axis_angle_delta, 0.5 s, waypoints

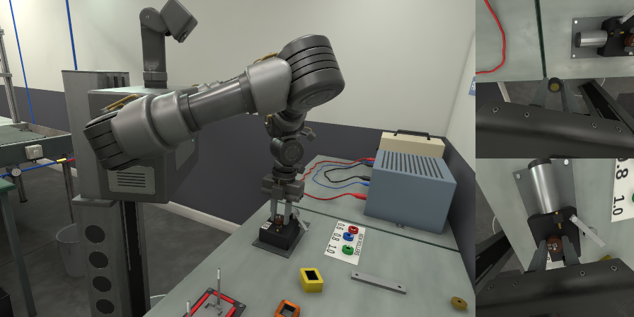R 423 -55 68, 0 0 -100, 90 -43 0, 28. L 442 145 150, 0 0 -100, -66 -75 0, 26. Base. Camera 340 -759 466, -6 95 -30, 100 8 4

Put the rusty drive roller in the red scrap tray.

right position: 0.5 -1.6 3.7; gripper: 0.0
left position: 0.0 0.0 0.0; gripper: 0.1
base: 0.0 0.0 0.0
